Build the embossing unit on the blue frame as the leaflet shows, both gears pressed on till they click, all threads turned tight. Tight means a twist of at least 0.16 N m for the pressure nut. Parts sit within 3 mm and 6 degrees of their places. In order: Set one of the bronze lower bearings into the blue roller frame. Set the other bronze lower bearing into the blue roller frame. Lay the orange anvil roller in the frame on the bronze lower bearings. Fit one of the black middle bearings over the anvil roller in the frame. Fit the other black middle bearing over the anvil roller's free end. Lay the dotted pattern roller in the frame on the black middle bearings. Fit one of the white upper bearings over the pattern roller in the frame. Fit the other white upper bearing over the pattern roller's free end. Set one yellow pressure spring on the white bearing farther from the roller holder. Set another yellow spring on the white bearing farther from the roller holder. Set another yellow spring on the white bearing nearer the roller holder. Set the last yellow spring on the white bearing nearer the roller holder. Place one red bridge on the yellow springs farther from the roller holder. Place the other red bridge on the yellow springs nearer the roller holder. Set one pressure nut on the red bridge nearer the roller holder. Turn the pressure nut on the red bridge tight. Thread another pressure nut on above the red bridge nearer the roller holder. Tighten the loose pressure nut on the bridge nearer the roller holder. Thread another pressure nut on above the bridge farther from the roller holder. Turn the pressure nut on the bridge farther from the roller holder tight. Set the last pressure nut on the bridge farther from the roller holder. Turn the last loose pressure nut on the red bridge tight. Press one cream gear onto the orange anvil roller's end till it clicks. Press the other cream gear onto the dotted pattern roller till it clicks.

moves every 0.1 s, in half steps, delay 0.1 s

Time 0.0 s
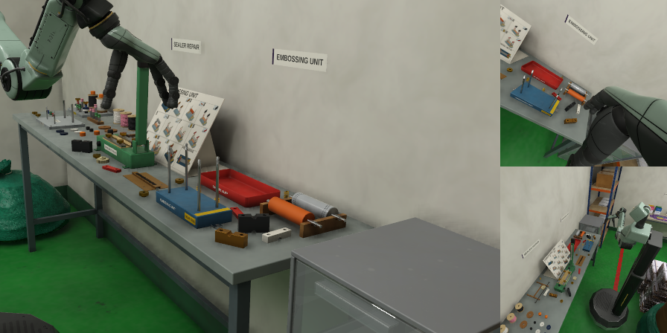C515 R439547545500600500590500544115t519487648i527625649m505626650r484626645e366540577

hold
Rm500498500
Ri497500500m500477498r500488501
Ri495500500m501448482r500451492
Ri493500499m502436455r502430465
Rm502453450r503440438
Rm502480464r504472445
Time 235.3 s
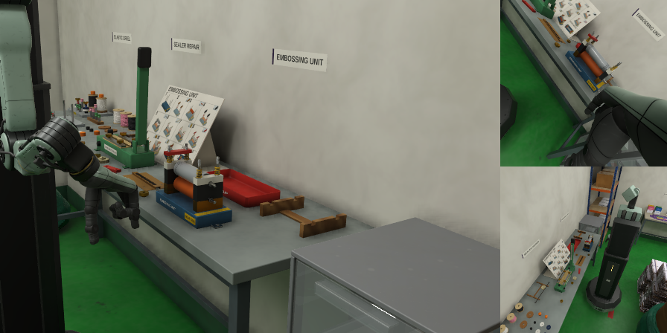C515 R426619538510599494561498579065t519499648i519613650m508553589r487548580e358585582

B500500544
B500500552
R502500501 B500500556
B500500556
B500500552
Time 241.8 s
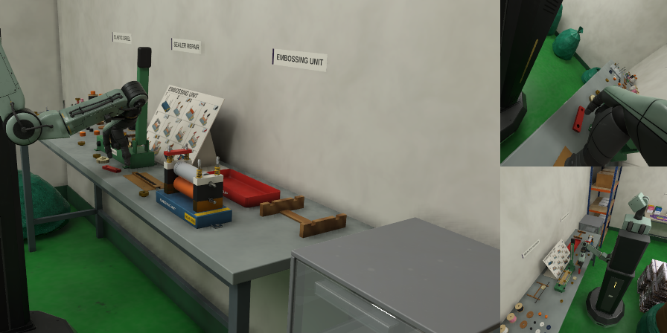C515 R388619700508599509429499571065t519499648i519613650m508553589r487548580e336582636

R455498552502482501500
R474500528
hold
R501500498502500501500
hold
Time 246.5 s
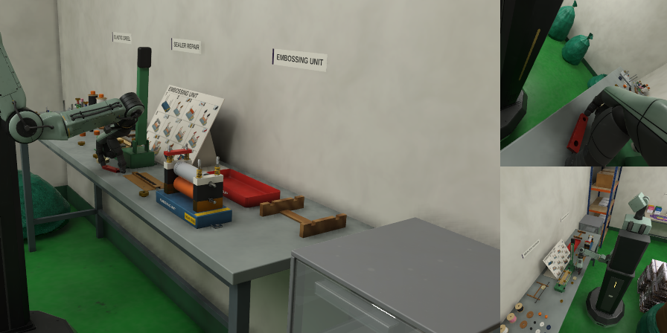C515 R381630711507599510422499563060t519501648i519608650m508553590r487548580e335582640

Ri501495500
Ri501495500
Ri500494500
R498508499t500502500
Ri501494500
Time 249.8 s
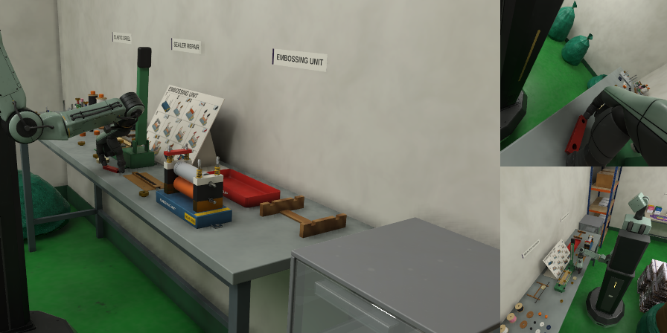C515 R381629711507599510422499563052t519505649i519598650m508552580r487549571e335582640

R520436485501510498500m500501497r500501497
R536438472501516498500
R554450458500524496500
R564460445501532494500m500501499r500501499
R565464439501534494500
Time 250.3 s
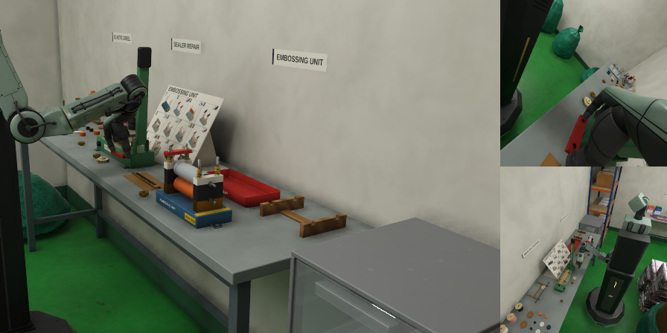C515 R391614703511599510433501574052t519505649i519599650m508553576r486550568e337581639

R561464437501534494500
R560464435501536494500
R560466435499536493500
R560466435498534495500
R564464436500534496500
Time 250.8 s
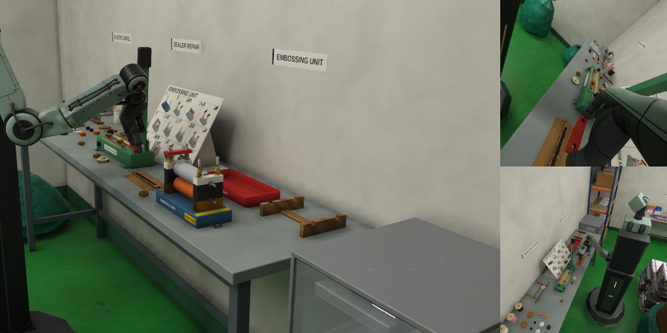C515 R409604685519598505462502592052t519505649i519599650m508554576r486551567e339581633

R568464436500534496500
R571462435500532496500
R567462434499532497500
R563462432499532497500
R560462428502532496500
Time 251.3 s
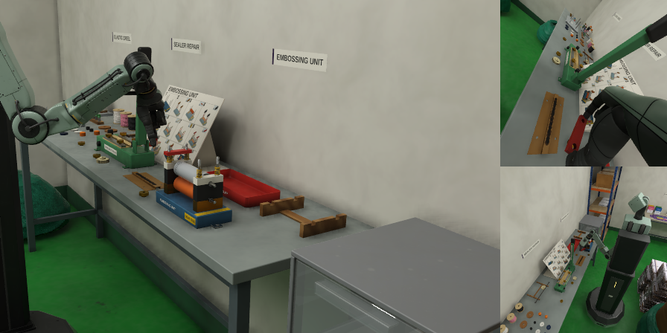C515 R428594667522597499493502600052t519505649i519599650m508554576r486551567e347579628

R558460425502532496500
R552460423501532498500
R551460420502534496500
R548460418502534496500
R543460418502532496500
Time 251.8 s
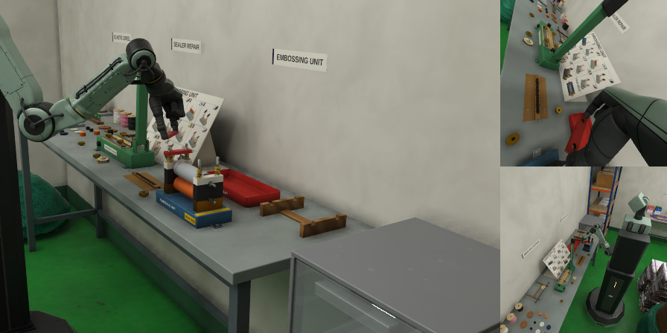C515 R443583645524597494524500597052t520505649i519599650m508554576r486551567e356575621

R541464418501532498500
R546472417503532499500
R552482423504532502500
R558496425503534503500
R564506426504534506500
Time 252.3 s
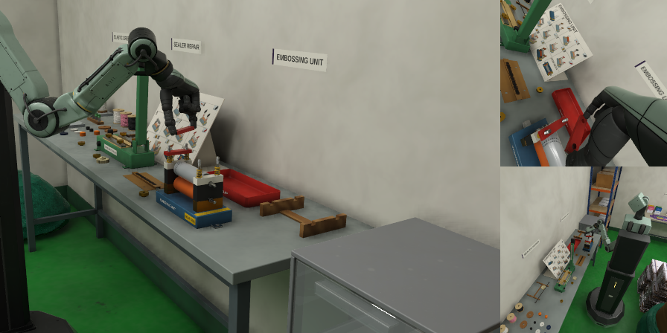C515 R457575622520597491553497585052t519505649i519599650m508554576r486551567e364570613

R565510424503534508500
R561512422504534506500
R556516424504532506500
R546520431502528505500
R533522447501522503500
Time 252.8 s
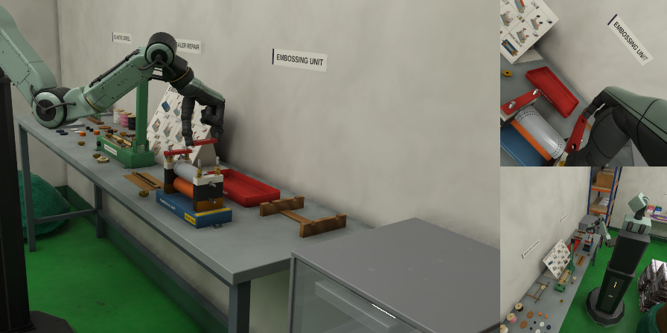C515 R473579601509599490577499564052t519505649i519599650m508554576r486551567e373562605

R518524469500514500500
R508520486
hold
hold
hold
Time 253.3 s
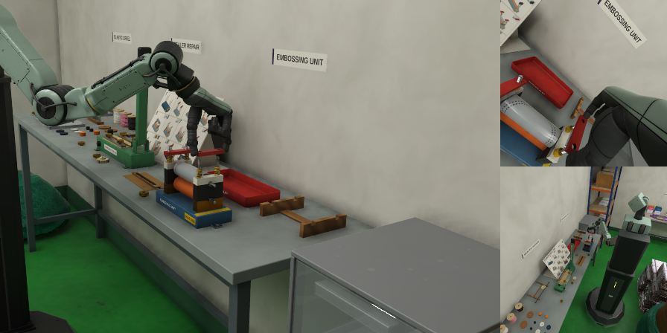C515 R477583595507599490582499557052t520505649i519599650m508554576r486551567e375560602

hold
hold
R498504499
R495508496
R495510496
R497510497
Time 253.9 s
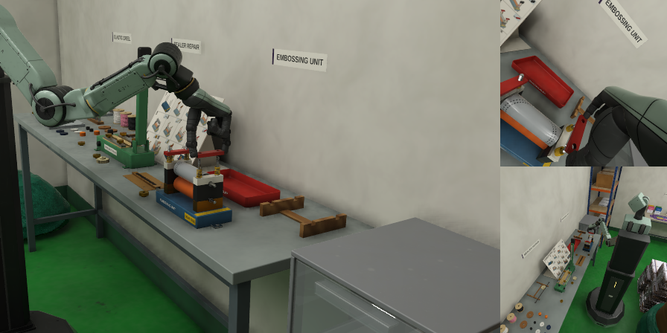C515 R476585594508599490582499557052t520505649i519599650m508554576r486551567e374561602

R498510499
R500512500
R500512500
R500510500
R500508500
